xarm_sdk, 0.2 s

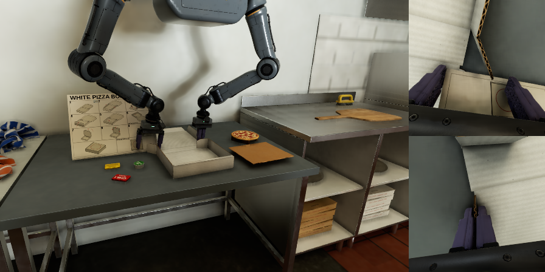R 222 -144 17, 2 9 -100, 9 99 9, 8. L 224 143 30, 9 16 -98, 2 99 16, 94. Base. Camera -891 493 461, 82 -49 -31, -50 -86 2
right.set_servo_cartesian([222.3, -144.1, 16.6, 175.0, 0.4, 174.7])
right.set_gripper_position(70)
left.set_servo_cartesian([223.5, 142.6, 29.6, 170.9, 4.9, 178.0])
left.set_gripper_position(850)
base.move(0.0, 0.0, 0.0)

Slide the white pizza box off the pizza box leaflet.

right.set_servo_cartesian([221.8, -171.4, 11.0, 180.0, -0.1, 174.1])
right.set_gripper_position(0)
left.set_servo_cartesian([226.9, 172.7, 23.3, 165.0, 4.7, 177.9])
left.set_gripper_position(845)
base.move(0.3, 0.1, 0.0)
